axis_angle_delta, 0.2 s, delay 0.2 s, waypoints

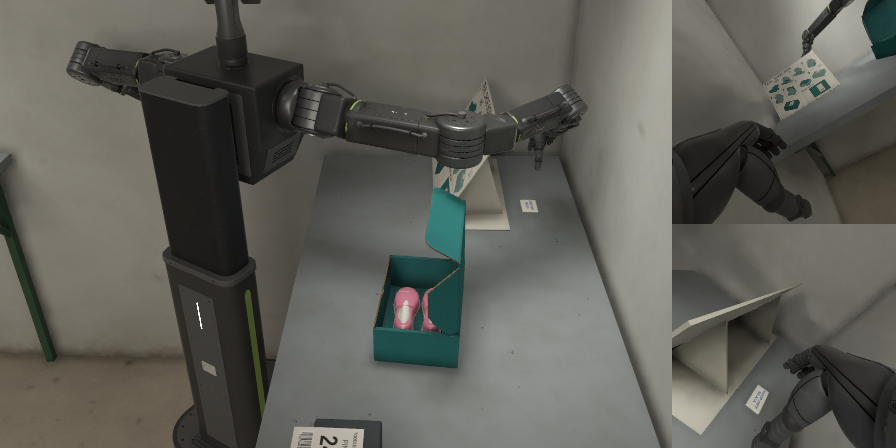R 456 -545 183, -4 12 -99, 87 50 2, 81, tips 12 -10 103, 18 87 105, 4 89 105, -10 89 103, -23 88 86. L 303 221 68, 11 -44 -89, -58 70 -42, 66, tips 12 0 105, 18 -78 106, 3 -78 106, -10 -79 102, -24 -80 90. Base. Camera -1064 -1092 990, 68 51 -53, 58 -82 -5

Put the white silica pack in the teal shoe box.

right position: -0.3 -1.4 -8.4; rotation: 0.22 0.90 -0.38 0.3; thumb: 0.0 0.0 0.0; index: 0.0 0.2 0.0; middle: 0.0 0.0 0.0; ring: 0.0 0.0 0.0; little: 0.0 0.0 0.0
left position: 0.0 0.0 0.0; rotation: -0.07 0.25 0.97 0.9; gripper: 6.7; thumb: 0.0 0.0 0.0; index: 0.0 0.0 0.0; middle: 0.0 0.0 0.0; ring: 0.0 0.0 0.0
base: 0.0 0.0 0.1
